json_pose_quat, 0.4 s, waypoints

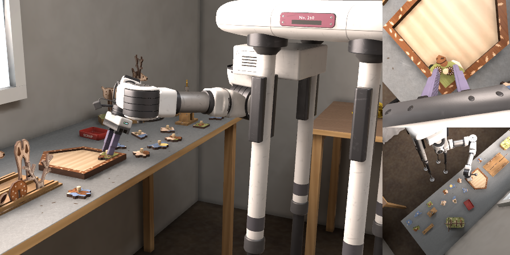R 672 163 890, 14 35 -93, 93 -37 0, 30. Base. Camera -463 1308 1385, 55 -79 -25, -82 -57 1
{"arm": {"position": [0.672, 0.163, 0.890], "rotation": [0.107, -0.812, -0.551, -0.161], "gripper": 0.030}, "base": [0.000, 0.000, 0.000]}

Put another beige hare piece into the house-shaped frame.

{"arm": {"position": [0.672, 0.157, 0.907], "rotation": [0.106, -0.815, -0.547, -0.161]}}
